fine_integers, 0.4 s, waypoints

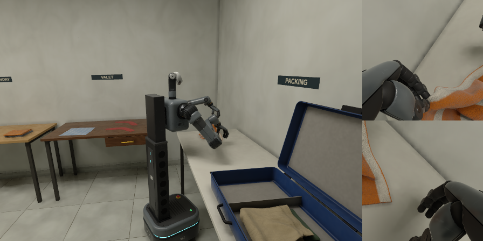R 523 -77 84, 1 3 -100, 99 -14 0, 45, tips 16 16 124, 26 77 125, 6 78 125, -15 78 121. L 660 184 200, -1 2 -100, -66 75 2, 0, tips 18 -45 120, 25 -60 125, 6 -60 125, -13 -52 121. Base. Camera -735 -1499 723, 48 84 -25, 86 -50 -2
52346,-7724,8364,-23516,-20509,-391,4472,1632,1624,12393,2629,7716,12470,560,7777,12457,-1533,7758,12106,66034,18406,19996,-11112,29357,362,0,1812,-4499,12035,2462,-5951,12489,560,-5972,12548,-1297,-5153,12091,0,0,0

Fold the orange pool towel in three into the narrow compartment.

52841,-7075,8352,-24050,-19891,-398,4604,1632,1524,12393,2630,7816,12470,560,7877,12458,-1525,7777,12108,66023,18406,20000,-11116,29356,363,0,2158,-7059,10630,2264,-3768,11490,560,-4601,11916,-1305,-5145,12092,1,0,5
